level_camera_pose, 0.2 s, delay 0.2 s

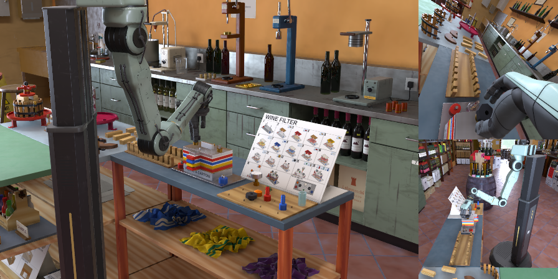R -66 608 2264, 0 100 4, -11 -4 99, 56, tips 21 16 149, 31 91 150, 8 92 150, -13 48 79. Base. Camera 763, 0 27 96, 100 1 0
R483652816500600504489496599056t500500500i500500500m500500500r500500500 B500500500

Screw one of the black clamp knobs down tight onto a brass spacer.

R484652813500600504490496599048t499501499i500492500m500492500
